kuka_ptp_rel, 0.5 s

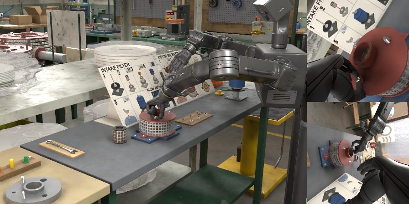R joints 95 59 -78 124 82 -57 -21, 491 -125 232, 53 -8 -84, 16 99 0, 72, tips 13 -3 104, 18 82 105, 4 81 105, -11 82 102, -23 82 89. L joints 111 43 -125 108 66 -37 35, 558 143 85, 12 14 -98, -77 64 0, 3, tips 14 -29 90, 15 -51 91, 5 -37 56, -8 -35 50, -18 -34 45. Torso joints 642. Base. Camera 388 1690 614, 11 -95 -28, -99 -12 1

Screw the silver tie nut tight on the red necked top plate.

R: PTP_REL {A1 0.01, A2 0.06, A3 0.02, A4 0.03, A5 0.04, A6 0.01, A7 -0.02}
R: GRIP(72.2)
L: PTP_REL {A1 -0.38, A2 -0.53, A3 0.88, A4 0.87, A5 -3.71, A6 -3.78, A7 7.68}
L: GRIP(7.1)
L: SET_thumb({thumb_x -0.4, thumb_y 8.7, thumb_z 2.4})
L: SET_index({index_x -1.0, index_y -8.4, index_z 2.3})
L: SET_middle({middle_x 0.0, middle_y 0.0, middle_z 1.0})
L: SET_ring({ring_x 1.3, ring_y 0.3, ring_z 0.4})
L: SET_little({little_x -0.3, little_y -0.1, little_z 0.1})
